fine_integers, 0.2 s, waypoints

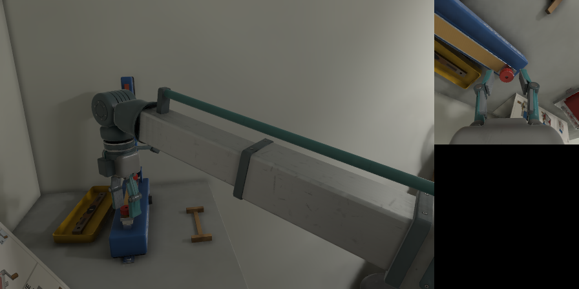R 650 -593 110, 0 0 -100, -65 76 0, 50. Base. Camera 556 68 458, -17 -94 -30, -98 18 -1
65034,-59263,11011,10928,-29410,27,5024,0,0,0

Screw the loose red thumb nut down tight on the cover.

65034,-59263,11211,10902,-29421,27,5028,-23,-2,0
